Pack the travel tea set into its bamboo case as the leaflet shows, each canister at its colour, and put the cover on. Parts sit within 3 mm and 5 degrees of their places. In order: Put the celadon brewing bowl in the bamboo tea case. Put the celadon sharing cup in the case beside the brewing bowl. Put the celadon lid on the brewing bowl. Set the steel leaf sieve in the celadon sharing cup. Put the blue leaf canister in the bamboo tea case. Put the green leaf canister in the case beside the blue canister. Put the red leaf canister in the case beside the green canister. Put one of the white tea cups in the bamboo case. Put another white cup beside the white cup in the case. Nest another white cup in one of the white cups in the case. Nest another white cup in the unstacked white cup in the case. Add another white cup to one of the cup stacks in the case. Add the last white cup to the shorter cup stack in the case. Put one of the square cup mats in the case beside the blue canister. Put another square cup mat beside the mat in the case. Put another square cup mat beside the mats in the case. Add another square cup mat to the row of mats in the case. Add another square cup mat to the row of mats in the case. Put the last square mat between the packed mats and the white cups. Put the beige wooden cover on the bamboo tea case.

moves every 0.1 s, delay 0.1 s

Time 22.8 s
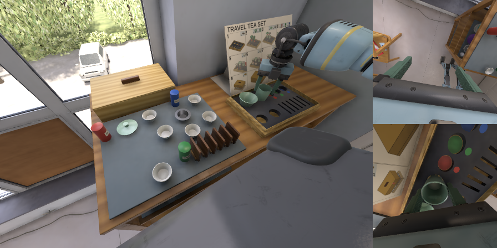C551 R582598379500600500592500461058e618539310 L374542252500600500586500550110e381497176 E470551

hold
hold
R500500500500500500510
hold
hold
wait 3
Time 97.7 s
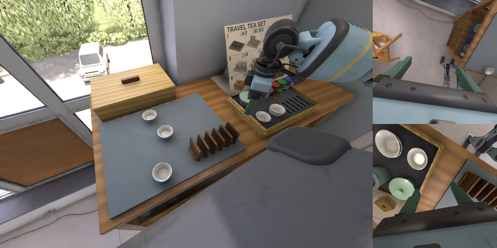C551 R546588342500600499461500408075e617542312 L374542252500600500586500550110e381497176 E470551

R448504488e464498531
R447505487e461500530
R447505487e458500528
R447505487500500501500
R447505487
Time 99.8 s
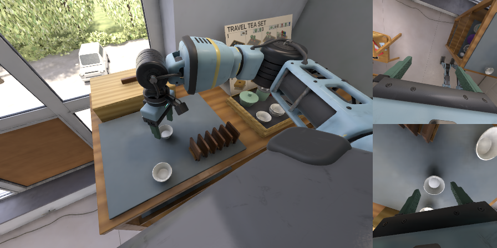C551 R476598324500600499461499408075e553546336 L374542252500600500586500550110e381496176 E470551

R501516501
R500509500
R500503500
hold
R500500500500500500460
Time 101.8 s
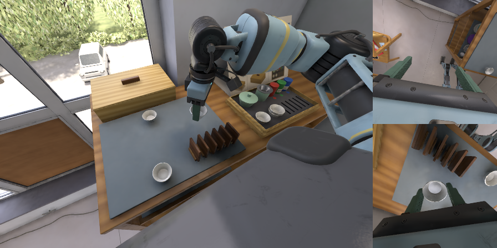C551 R511583332499600500467500405056e591540329 L374543252500600500586500550110e381497176 E470551

R552506510499497499500
R553507511500497500500
R553507510500497500500
R553507510500497499500
R552508510500497499500
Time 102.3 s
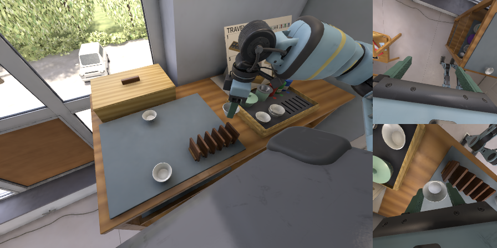C551 R540587338499600499472499404056e616543313 L374543252500600500586500550110e381497176 E470551

R552508510500498500500
R552508510500498500500
R547507510500497499500
R540508508e517502476
R527509505500499500500e511503483
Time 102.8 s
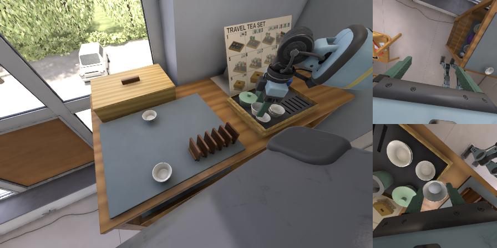C551 R567591344500600500477499403056e629542296 L374543252500600500586500550110e381497176 E470551

R515508503e507502491
R506504502e503500497
R502503501
hold
hold
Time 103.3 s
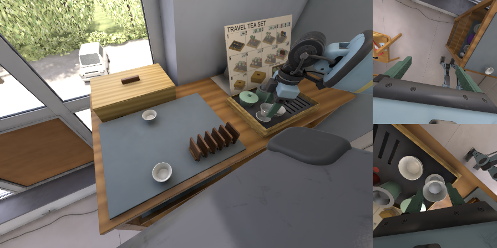C551 R573594345500600500478500403056e631542293 L374542252500600500586500550110e381497176 E470551

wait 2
R500503499
R500506499
R501508500
R501509500
R500510500
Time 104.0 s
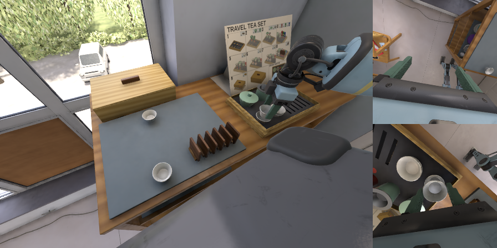C551 R573596345500600499478499403056e631542293 L374542252500600500586500550110e381497176 E470551

R500510500
R500510500
R500509500
hold
R500501500
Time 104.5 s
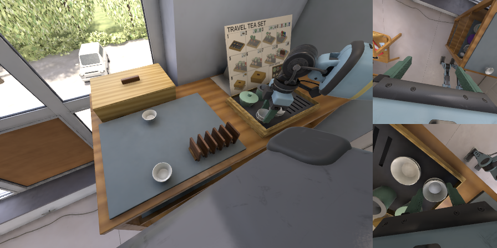C551 R573602345500600499478499403056e631542293 L374542252500600500586500550110e381497176 E470551

hold
hold
R500500500500500500512
hold
hold
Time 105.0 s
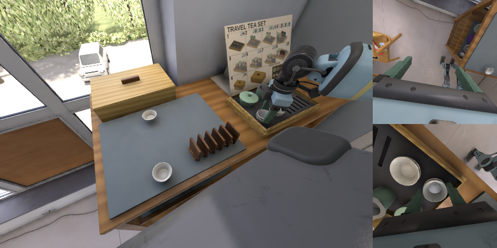C551 R573602345500600500478500403068e631542293 L374542252500600500586500550110e381497176 E470551

hold
R498494500
R495483500
R484476500500500500508
R469474501500501500500
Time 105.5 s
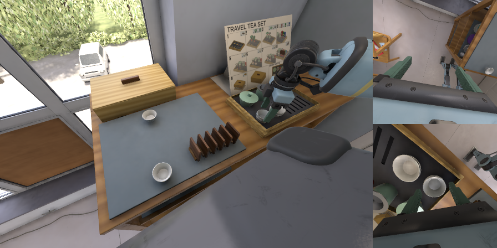C551 R570595345499600500477500403069e630542295 L374542252500600500586500550110e381497176 E470551

R457479502500502499500
R450488501500502500500
R447496501500502500500e469499538
R447500501500502500500
R447502501500503500500
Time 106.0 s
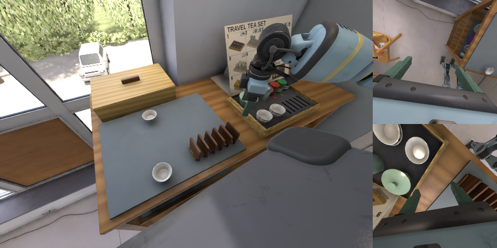C551 R544589345500600500474500403076e614542314 L374542252500600500586500550110e381497176 E470551

R446504500
R447505500500502501500
R447505501500502501500e455499526
R447505501500503501500
R447504500
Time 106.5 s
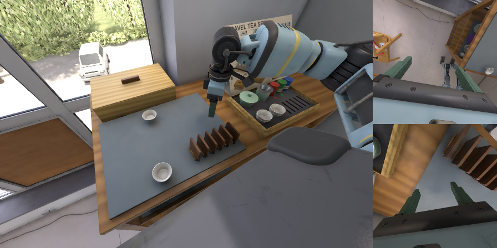C551 R515591345500600499469499405076e590543329 L374542252500600500586500550110e381497176 E470551

R447505500501502500500
R447504501501502500500
R447505501500502500500
R447505500500503501500
R447505500e448499503
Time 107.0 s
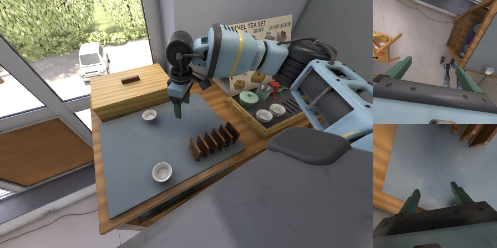C551 R486594344500600499465499406076e562544336 L374542252500600500586500550110e381497176 E470551

R447504501501502501500
R450503501501502500500
R455504501500502500500
R466503501
R478502500500501501500
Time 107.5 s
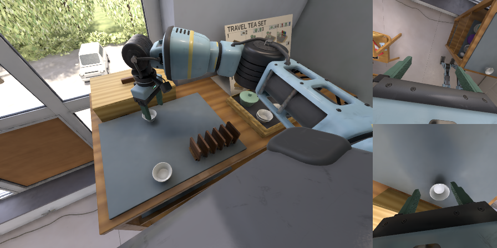C551 R461596344501600499462499408076e537544333 L374542252500600500586500550110e382496176 E470551

R488501501
R495501501
R498500501501500500500
R500500500
hold
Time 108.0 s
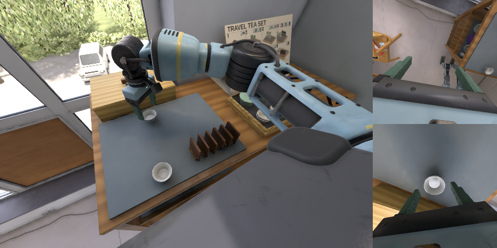C551 R457596344500600500461500408076e534544332 L374542252500600500586500550110e381496176 E470551

hold
hold
R501508500
R501516500
R501518500
R501514500
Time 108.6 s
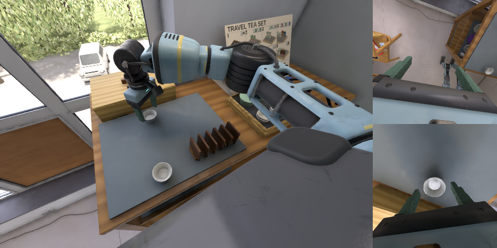C551 R458600344500600500461500408076e534547332 L374542252500600500586500550110e381496176 E470551

R501509500
hold
hold
R500499500500500500460
R500499500500500500460
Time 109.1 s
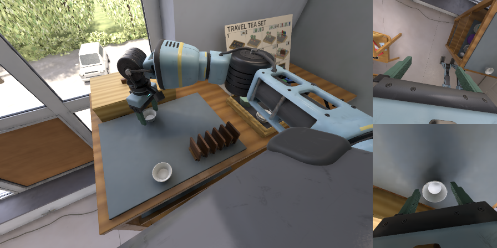C551 R458603344500600500461500408076e535548332 L374542252500600500586500550110e381496176 E470551

R500500500500500500460
R500500500500500500460
R500498500500500500490
R501488500500500500490
R505476501500500500490
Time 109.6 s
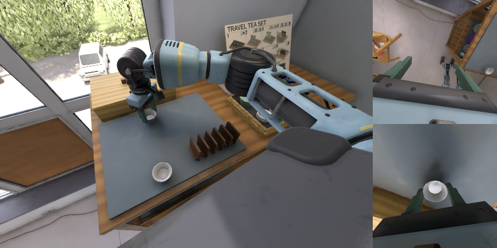C551 R458602344500600500461500408056e535547332 L374542252500600500586500550110e381496176 E470551

R521472502
R538474502
R549483502
R554492503
R555497503
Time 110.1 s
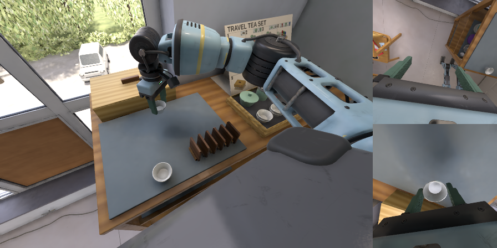C551 R475590345500600500461500408056e555542336 L374542252500600500586500550110e381496176 E470551

R556498502e555497497
R556499502
R556499503
R556500503
R556499503
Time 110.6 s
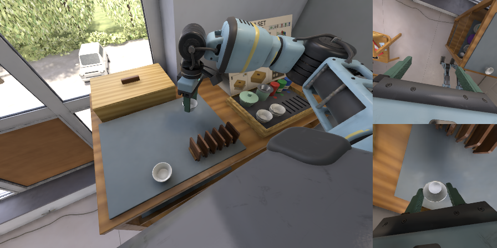C551 R505590347500600500461500408056e584542332 L374542252500600500586500550110e381497176 E470551

R555498502
R555498502
R555498503
R555499503
R556499503
